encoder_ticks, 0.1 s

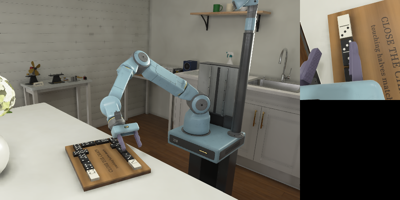R joints 39 54 52 94 14 41 72, 659 75 64, 25 78 -57, 95 -31 0, 54. Torso joints 517. Base. Camera 1201 719 488, -69 -67 -27, -70 72 3
2493,2666,2643,3113,2205,2511,2863,54,517,0,0,2048

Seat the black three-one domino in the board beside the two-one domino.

2546,2597,2679,3198,2265,2461,2882,72,517,0,0,2048
